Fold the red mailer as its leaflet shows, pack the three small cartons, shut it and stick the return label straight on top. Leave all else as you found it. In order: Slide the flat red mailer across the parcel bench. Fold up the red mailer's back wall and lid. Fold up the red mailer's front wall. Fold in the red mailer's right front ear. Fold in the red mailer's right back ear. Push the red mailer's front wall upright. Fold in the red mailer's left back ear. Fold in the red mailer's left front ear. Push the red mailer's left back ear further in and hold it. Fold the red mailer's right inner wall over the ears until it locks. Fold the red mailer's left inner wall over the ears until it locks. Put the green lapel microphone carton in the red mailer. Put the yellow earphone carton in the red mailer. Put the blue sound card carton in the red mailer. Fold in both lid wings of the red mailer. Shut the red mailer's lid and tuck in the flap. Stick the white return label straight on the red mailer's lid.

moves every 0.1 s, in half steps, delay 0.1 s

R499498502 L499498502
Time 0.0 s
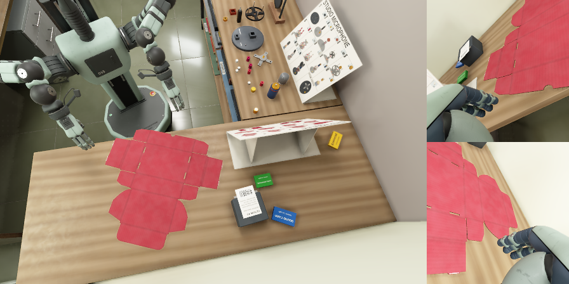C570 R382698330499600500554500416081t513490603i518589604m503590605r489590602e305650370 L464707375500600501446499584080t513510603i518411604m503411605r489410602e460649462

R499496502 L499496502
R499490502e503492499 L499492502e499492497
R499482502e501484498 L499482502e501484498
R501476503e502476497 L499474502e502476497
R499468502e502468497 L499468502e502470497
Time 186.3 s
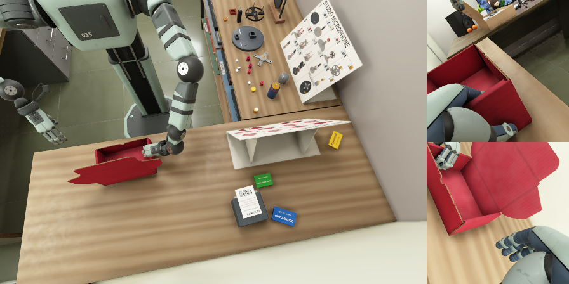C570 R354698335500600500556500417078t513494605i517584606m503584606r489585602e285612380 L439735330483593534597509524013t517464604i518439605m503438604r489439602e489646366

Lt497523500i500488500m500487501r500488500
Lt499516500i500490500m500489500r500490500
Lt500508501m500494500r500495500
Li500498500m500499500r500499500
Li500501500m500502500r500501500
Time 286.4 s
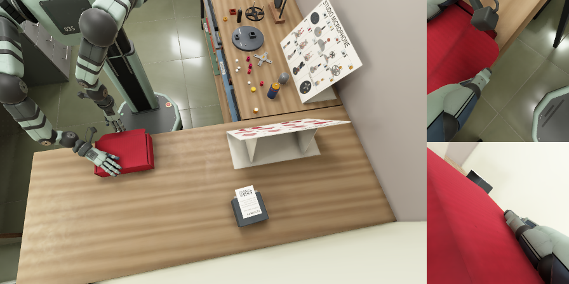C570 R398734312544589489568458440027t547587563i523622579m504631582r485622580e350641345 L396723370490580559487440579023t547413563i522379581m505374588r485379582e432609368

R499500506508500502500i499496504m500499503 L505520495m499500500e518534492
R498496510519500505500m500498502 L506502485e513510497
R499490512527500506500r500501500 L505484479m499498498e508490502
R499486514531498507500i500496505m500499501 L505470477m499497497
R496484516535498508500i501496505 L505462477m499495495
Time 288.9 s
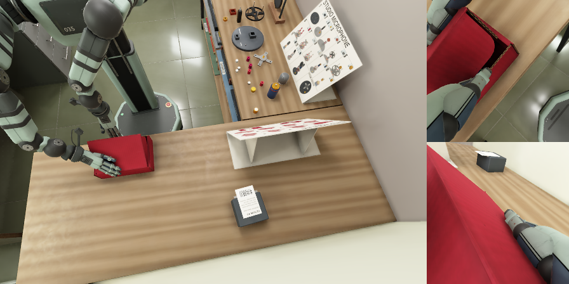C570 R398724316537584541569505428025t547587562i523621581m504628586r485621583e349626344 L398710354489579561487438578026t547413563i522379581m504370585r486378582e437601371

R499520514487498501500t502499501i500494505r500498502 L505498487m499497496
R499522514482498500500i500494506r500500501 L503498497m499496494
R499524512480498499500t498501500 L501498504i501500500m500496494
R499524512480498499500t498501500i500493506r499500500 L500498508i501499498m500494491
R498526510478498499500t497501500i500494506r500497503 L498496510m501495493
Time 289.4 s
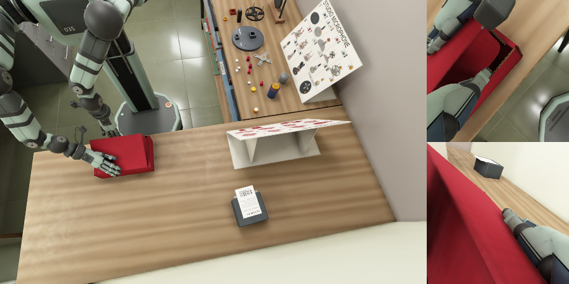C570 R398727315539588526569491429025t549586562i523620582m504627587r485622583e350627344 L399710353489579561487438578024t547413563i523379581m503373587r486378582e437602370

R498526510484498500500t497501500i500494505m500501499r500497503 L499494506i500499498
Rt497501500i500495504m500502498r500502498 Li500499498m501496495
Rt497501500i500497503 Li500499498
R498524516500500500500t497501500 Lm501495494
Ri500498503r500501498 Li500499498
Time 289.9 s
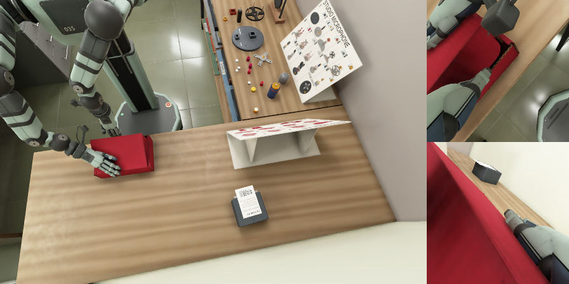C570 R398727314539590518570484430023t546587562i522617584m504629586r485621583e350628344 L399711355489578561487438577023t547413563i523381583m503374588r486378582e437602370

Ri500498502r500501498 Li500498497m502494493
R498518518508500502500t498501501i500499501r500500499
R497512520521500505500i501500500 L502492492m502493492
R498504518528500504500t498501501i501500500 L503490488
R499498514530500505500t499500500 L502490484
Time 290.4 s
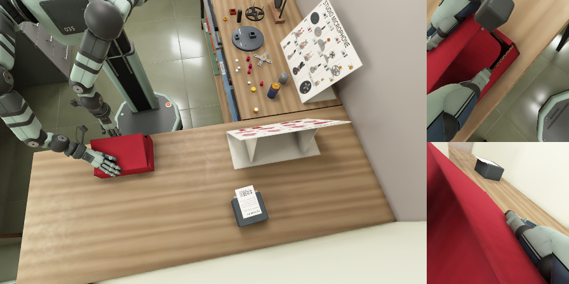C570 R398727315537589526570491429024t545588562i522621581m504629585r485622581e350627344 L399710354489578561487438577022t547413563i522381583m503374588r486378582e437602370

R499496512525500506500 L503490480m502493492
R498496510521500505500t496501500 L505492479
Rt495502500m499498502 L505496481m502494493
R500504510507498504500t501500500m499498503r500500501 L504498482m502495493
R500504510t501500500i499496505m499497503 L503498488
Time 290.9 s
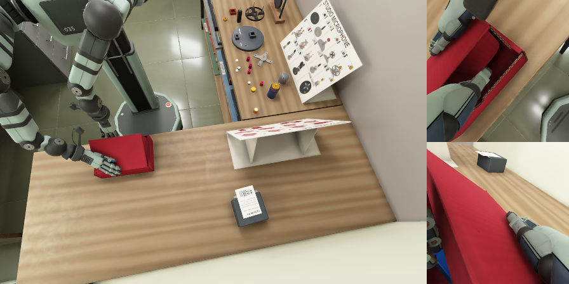C570 R398725316536584539570503428025t542589563i523622579m504630584r485622580e349626344 L399709349489579560486439578025t547413563i522381583m504369583r486378582e437602370

Rm499497504r500499502
Rt501500500i499496506m499497503r500498502 Lm502496495
Ri499495506m499497503 Lm501498497
Lm501498498
R500510510499498504500t503499500i499496505m499497503r500497503 L502500499m501499499
R500516510491498502500t501500500m499497504r500497503 L502502500
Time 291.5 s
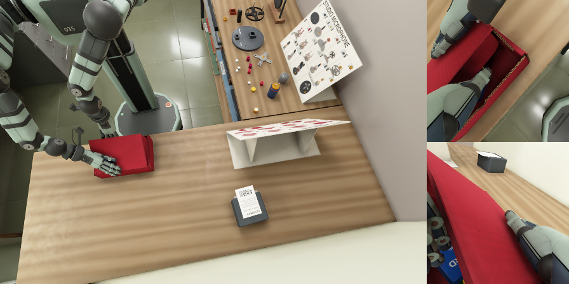C570 R398725316537584539570503428025t545588563i523622580m504629585r485623581e349626344 L400709348489579560486439578025t547413563i522381583m504368582r486378582e436602370

R500518508484498500500t501500500m499497504r500498503 L501504504m501498497
R498520508482498500500t501499500i499494506r501498503 L501502506m501498497
R498524508482500500500t501500500i499495505 L500500508m500498497
R498528508477500501500t498501500m500499501r501500500 L500496510m500498497
R498530510475498500500t495502500m500501499r500502498 L497492512
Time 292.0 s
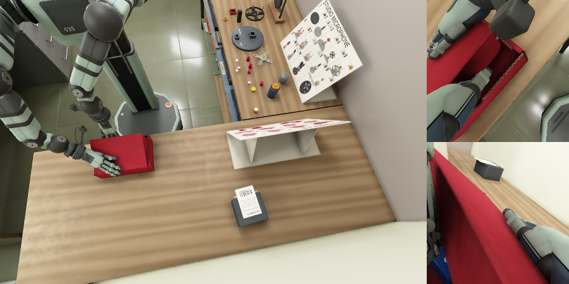C570 R398727315539589524570489429024t549586562i522619583m503627588r486620584e350628344 L400711350489579561487438578024t547413563i522381583m504371586r486378582e436603370

R498534510476498498500t496501500m501502497 L497490514m500495494
R499536512482500498500t498500500i500499501m501502497 L498488508
Rt502499500i500501498r499501499 L500488500i500500499
R500534516498500500500t501499501i500503496r499501498 Lm501494492
Ri501504496 Li500500499m501494491
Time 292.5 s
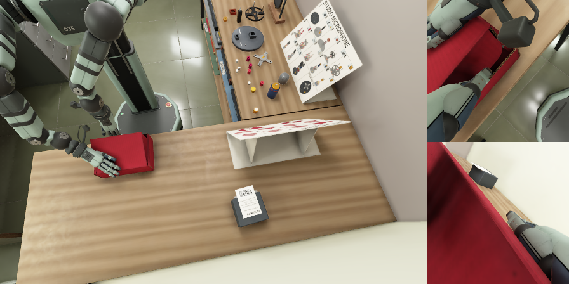C570 R398727313540591509569476432022t543588562i522617585m504628586r486622582e350629344 L399711353489577563487436576022t547413563i522381583m503374590r485379582e437603370

R500534516t501499501i500502498 Li500500499m501493491r500499498
R500534516500498498500i500501499r500501499 L502490492i500497496m501493490
R500532518504498499500t502499500r500502498 L503490486m501492489
R500530518506500499500r500501498 L504488482m502492488r500499498
R500528516504500499500t503499500r500502498 L505488481m502492488r500498497
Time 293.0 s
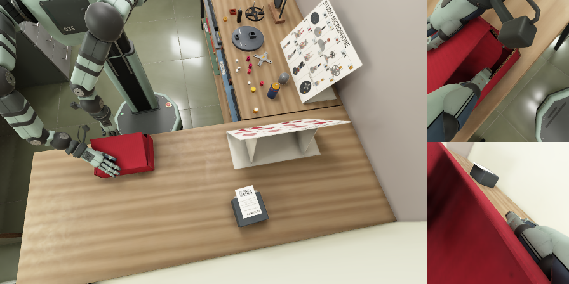C570 R398728313539591511570478432024t544588563i522620581m504628585r485622582e350629344 L399711352488577563487436576021t547413563i522383585m503375590r485380583e437603370

Rr500501499 L503486480m502491487r500497497
Rt504499501r500499500 L502486482m503491486
Rr500499501 L501484486m503492487
R500532518496498499500t503498501 L502482490m503492487r501498498
Rt502499501 L501482494m503493486
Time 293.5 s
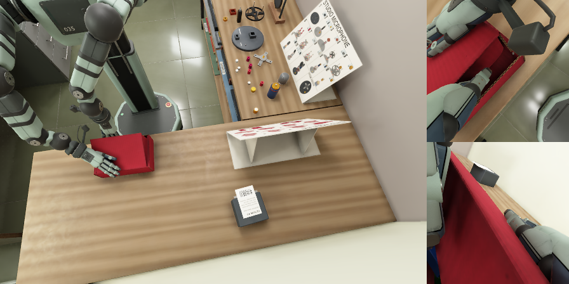C570 R398727313540591513569479431025t548587562i522620581m504628585r485621582e350628344 L400710349488577563487436575023t547413563i522382584m503372587r485378582e436603370

R500534518 L501484494m503492485
Rt502499501 Lm503493485
Lm504491484r500501501
Lm504492487
Rt504498501 Lm504493489
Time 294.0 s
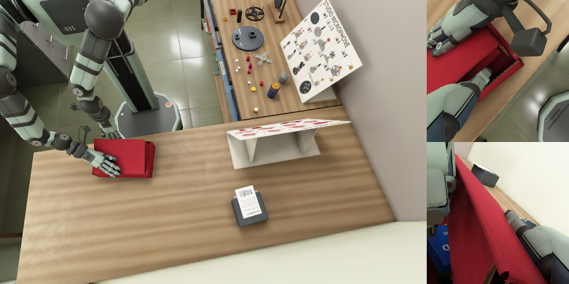C570 R398728313540591512569478432024t546588562i522621581m504629585r485622581e350630344 L400709350488577562486437576024t547413563i522382584m503371583r486377581e437602370

Rm500499501 Lm505493490
R496526518498500501500i501499501 L498492491
R496528518494500501500t504497501 L498492500m505494491
R494530517492498500500m500499502 L499492504m505494492
R494530515489498502500t504498501m500499502 L501494506
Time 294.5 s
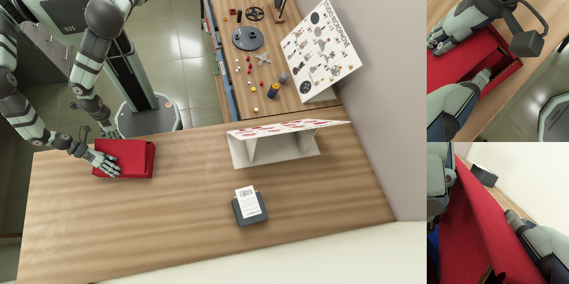C570 R398729313541591509569476432025t546587562i523621580m504629584r485622581e350631344 L400708351488578561486437577024t547413563i522382584m504371583r486378582e437601370

R496526516489498502500t503498501m500499502 L500496508m504494492
R496524516489498502500t504498501i499499502 L501494513
R495522511491498502500 L503494515i500500499m503494492
R495520511493498503500m500498503 L502498517m502494492
R495518511493498503500 L501500521m501494493
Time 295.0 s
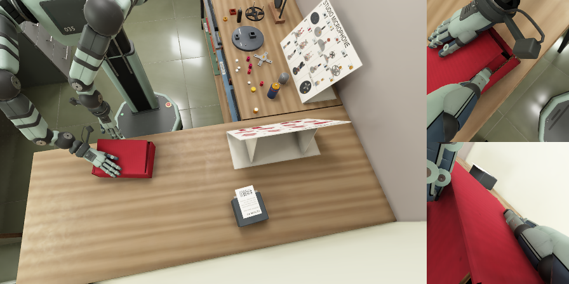C570 R398732313541591501569469434028t549586562i523623579m503632582r485623580e350634344 L400707354489579560487439578024t547413563i522383586m506369582r486378582e438599371

R496516509495498503500t501499501 L502500525i501497496m500496495
Ri499497504m500496505r501498502 L503500521m499498498
R498512510501500504500m501495506r501497503 Lm498502504
Rt499500500i499496505 Li500497496m497505507
Rm501495506r500497503
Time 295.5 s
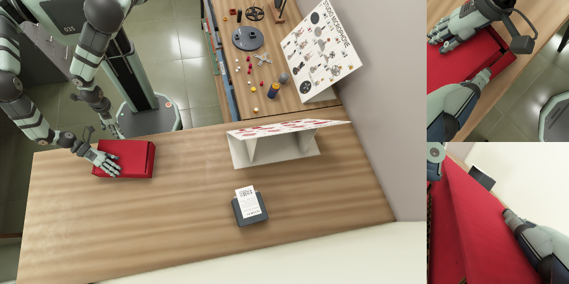C570 R398732312541591497569467435029t549586563i523623579m503632582r485622580e350635345 L400707357489580559487440579026t547413563i522382585m505366579r486378582e439598372

Rt499501500m501494507r500497503 Lm499503504
Ri499496505m500493508r500498502 L501500504m500502502
Rm500492509 L501496504
Ri499495505m501491509 L504482501m500501501
Rt499501500m501491510r501499502 L512470491500502500500
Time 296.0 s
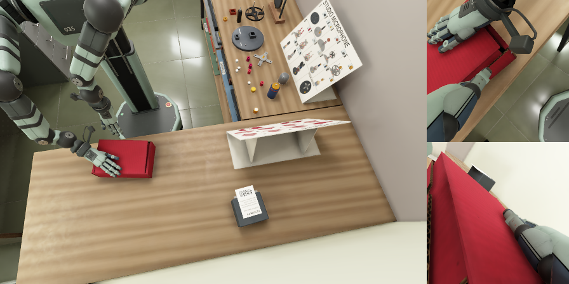C570 R398732312542591497569466436028t548587563i523623579m503631582r485621581e350636345 L400707358489580560487440579023t547413563i522382585m504371585r486378582e438598372

Rm501490510 L537472463500514500500
Rt498501500i499494506m501491509 L556484443500524500500
Rm501490510r501498503 L556502455500526500500
Rt499500500i499494506 L545518475500522500500
R496508509t501500500i499494506 L522528495e511526490
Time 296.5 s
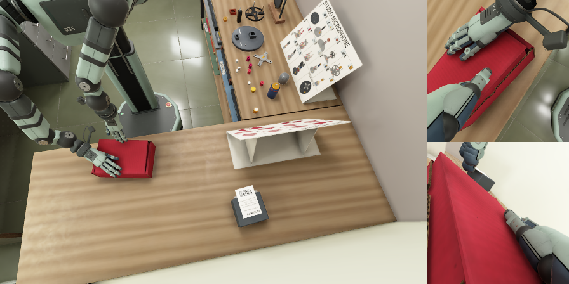C570 R398732312542591496568466436026t547587563i523621580m503630583r485622581e350636345 L411703348499580560500440580023t547413563i522382585m504371585r486378582e442595373

R496506509t501500500i499494506r500499502 L505532503
R496500509511498505500i499494506m502491509 L501528506
R493490511515498506500i498494506m502491509r500498503 L501526506
R489474510513498505500t499500500i498495505m501491509r500498502 L499524506
R481460510m501492509e505454497 L499520504
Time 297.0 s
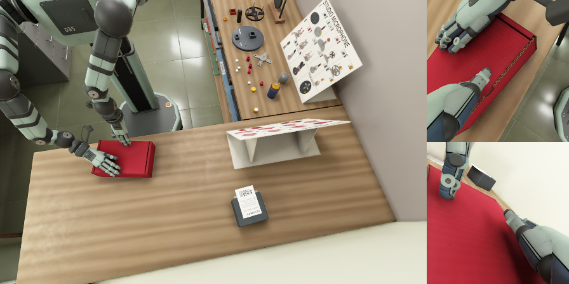C570 R398730313541591501569470434022t547587562i522616586m504627587r485621584e350633344 L413711348501580561502439580023t547413563i522382585m504371586r486378582e443601371

R456450512i500502498r500502498 L500516502
R440452511i501505496m500503497 L501518502
R458472503m499507493
R486494499i501504497m499507492
Ri501502498
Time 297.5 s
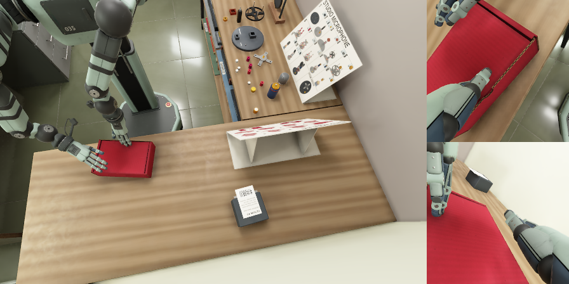C570 R387720316540592503570472434023t546587562i522619583m504626589r485622582e347622343 L413712348501582557501443582023t547413563i522382585m503372586r486378582e443602371

Rm500502498 L503514503510502500500
hold
Ri500499500 Lm501498498
R500500498
Ri500499500 Lm501497497
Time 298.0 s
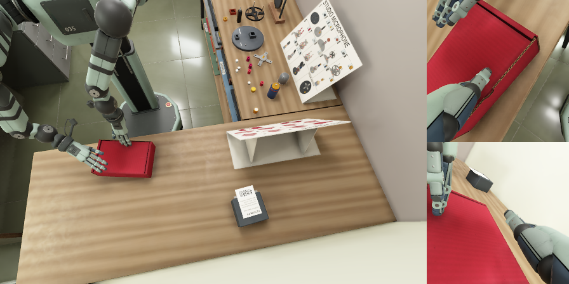C570 R387720315540592503570472434024t546587562i522618585m504629586r485622582e347622343 L413712348502583556502444583023t547413563i522382585m503373587r486378582e443602371

Ri500503496
R500502498
hold
Lm501497496
L501506502
L501496502
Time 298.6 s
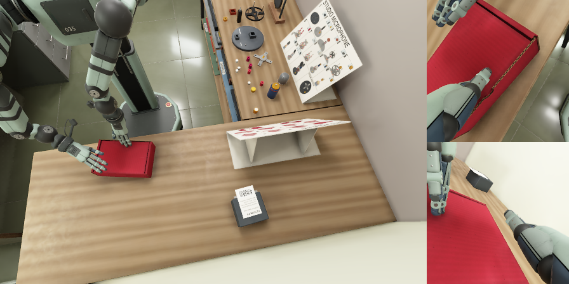C570 R387720315540592503570472434024t546587562i522618585m504629586r485622582e347622343 L413713348502583556502444583024t547413563i522382585m504370585r486378582e443602371

L502474500
L501448502m501500499
L523436497498504501500m500502502
L561440483487508503500
L586448473480510506500m499501502
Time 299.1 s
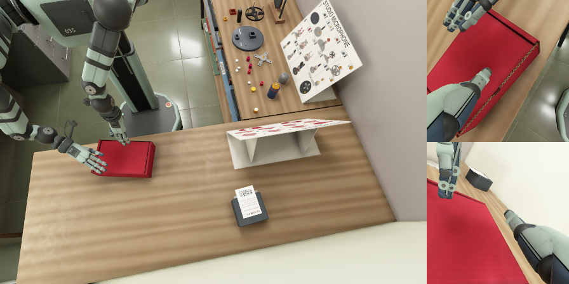C570 R387721314540592504570472434024t546587562i522618585m504629586r485622582e346622343 L415704347502581558503442581024t547413563i522382585m505370583r486378582e445595374

L596452469476512505500
L597450471476514505500
L593446479476514505500
R517488508491502496500i500499500 L591444490476512505500
R541470516476506490500i500502497 L592440503474512504500
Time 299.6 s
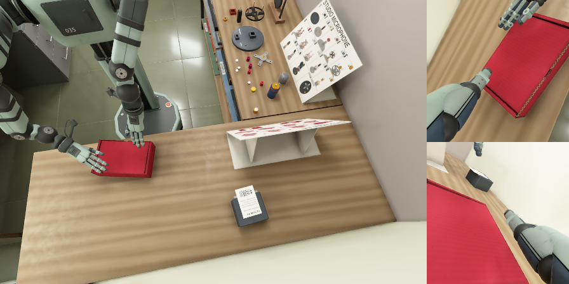C570 R388721315540592504570473434024t546587562i522618585m504629586r485622582e347622343 L440690339503592540516460590024t547413563i522382584m504371585r486378582e464584386

R559460522466508488500 L593438515474514504500
R564458523463508489500 L592436528474514504500e578486596
R564460523466506488500 L586438536476512505500e574494606
R562460523464508487500 L581438541476512505500e564500611
R559462522464508487500e523534505 L577438547479512503500e553508615
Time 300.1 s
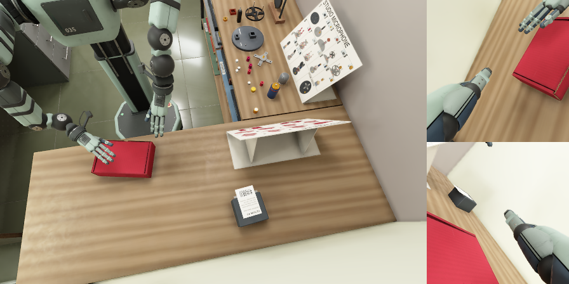C570 R405710319549583473561445443024t546587562i522618585m504629586r485622582e355623345 L466672344502599514529486595024t547413563i522382584m504371585r486378582e488578419

R561462522466508488500e506546501 L577436549479512503500
R542472514476506490500e496540499 L553454535483510502500
R515486506487502495500 L523478516
L501494502
hold
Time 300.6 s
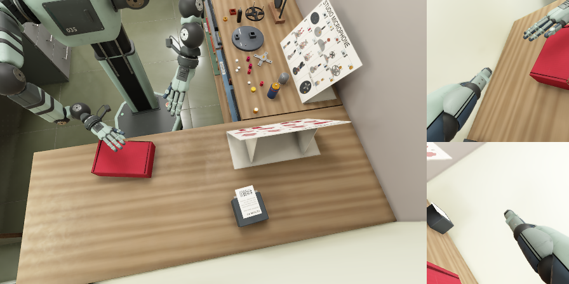C570 R416702322552571453553430453024t546587562i522618585m504629586r485622582e356631345 L481661352499600499537501593024t547413563i522382584m504371585r486378582e495581437

hold
hold
hold
R496496507 L497498505
R494496507 L495498505
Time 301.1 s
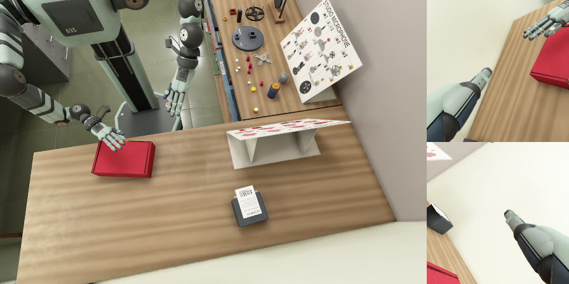C570 R416702322553571453553429453024t546587562i522618585m504629586r485622582e356631346 L480661351500600500537500593024t547413563i522382584m504371585r486378582e495581437

R495498505i500499500
Ri501502497 L495498503
L497498503
hold
B501501501
